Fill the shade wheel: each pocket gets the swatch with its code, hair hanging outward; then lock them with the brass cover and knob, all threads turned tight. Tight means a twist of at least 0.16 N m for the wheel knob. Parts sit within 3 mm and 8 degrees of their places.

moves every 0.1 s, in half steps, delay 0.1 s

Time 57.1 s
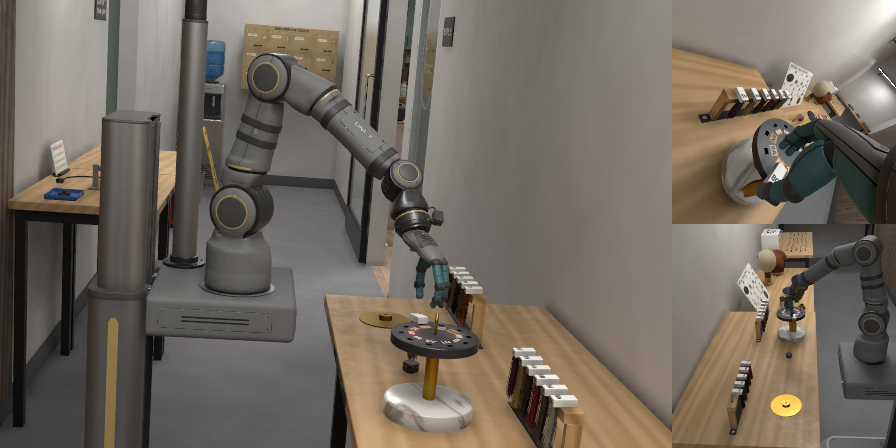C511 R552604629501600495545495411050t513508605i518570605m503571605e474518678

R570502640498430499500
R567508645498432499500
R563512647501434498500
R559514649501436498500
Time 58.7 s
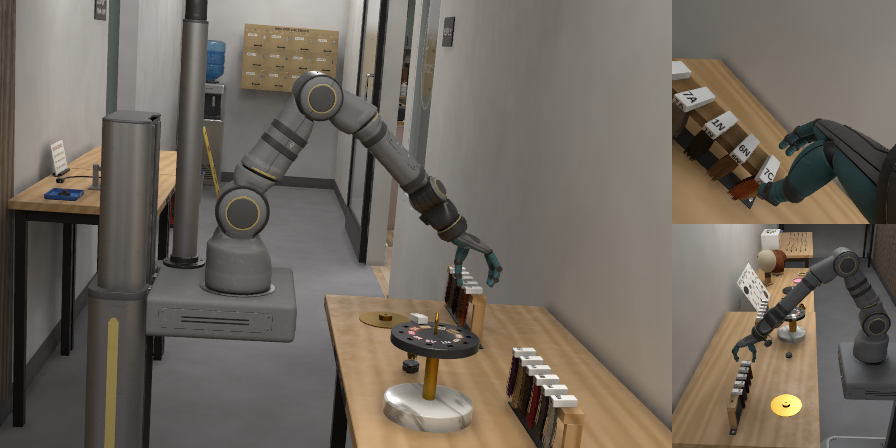C511 R584617710509600501599491507050t513508605i518570605m503571605e495525687

hold
R501500498
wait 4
R498508499t499505500i500495500m500495500
R497518498
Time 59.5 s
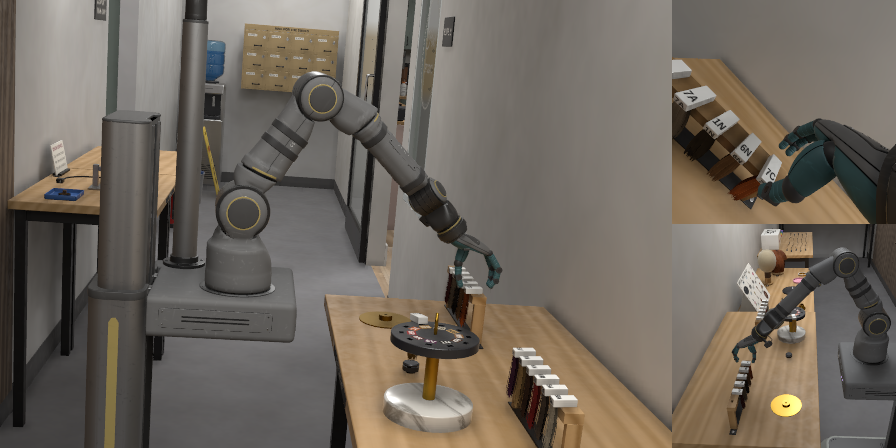C511 R585617710509600501599491507050t513508605i518570605m503571605e495525688

R497518498t500505500i500495500m500495500
R498512499499500502500t500504500i500495500m500495500
Rt500504500i500495500m500495500
Rt500504500i500495500m500495500
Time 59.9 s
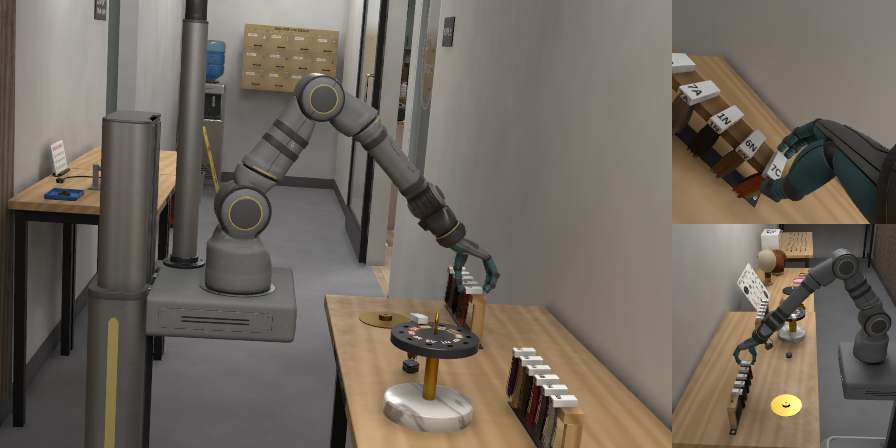C511 R584620710509600501599491507039t513513605i518565605m503565605e495526690

Rt500504500i500495500m500495500
Rt500499500i500499500m500497500
Rt500505499i500497499m500498499
R501496498t501510498i499494498m500497498
R501486498t501515497i499491498m500496498
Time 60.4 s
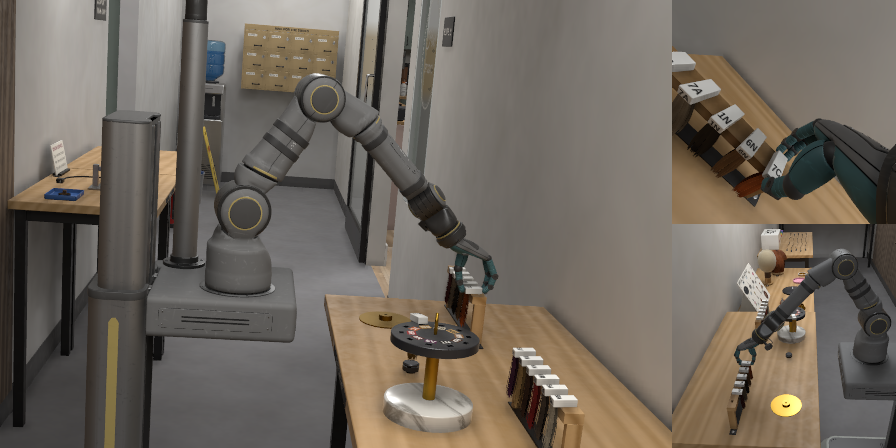C511 R584620710508600500599492507034t513514605i518561606m503561606e496526689

R498472496
R484464478500508500500i500491498m500495499
R467460453502518501500
R448458416500528503500
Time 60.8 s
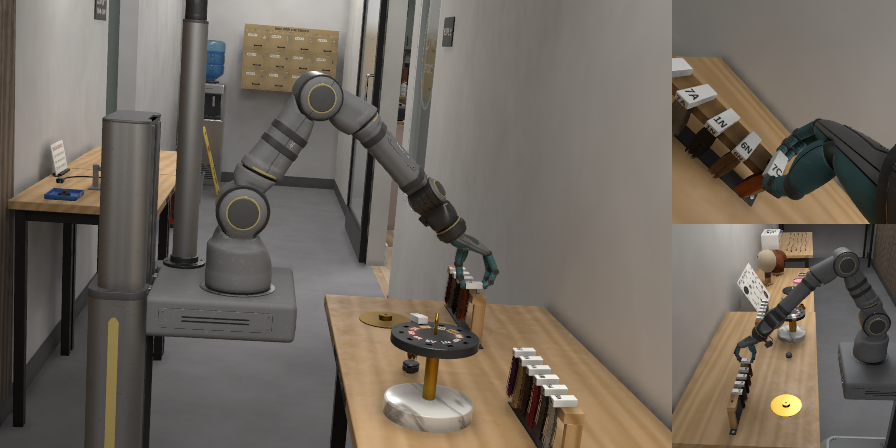C511 R584617710508600500599492507031t513516604i517560605m503561605e494525687

R434458384500532503500
R427460363499534504500
R426464352499534504500
R426466348499532504500
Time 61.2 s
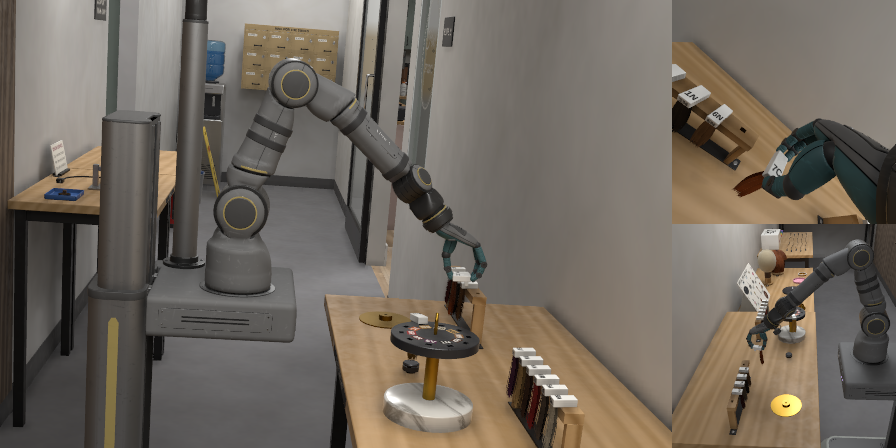C511 R573609693507600499599493489031t513516604i518560605m503560605e481519683

R428468346499530504500
R429470347500530503500
R430470346500530503500
R432474344500528503500
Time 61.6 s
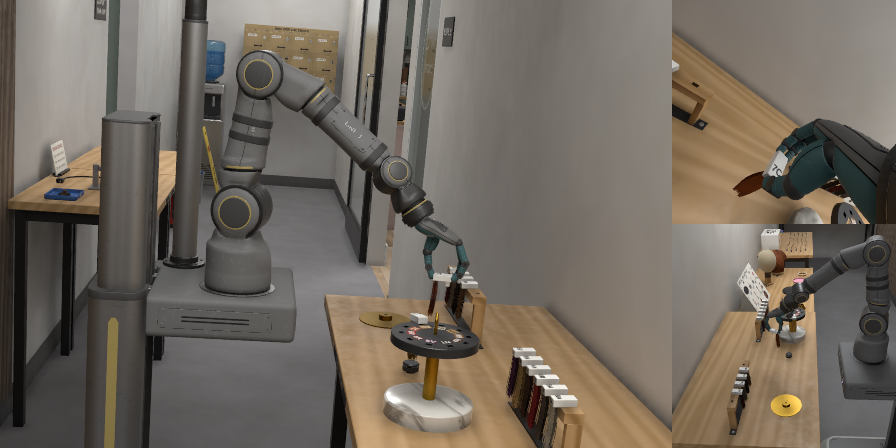C511 R561604667505600498596494471031t513516604i518560605m503560605e467517681

R433476343499528504500
R436484342499528504500
R439492345499528504500
R444510354500526503500
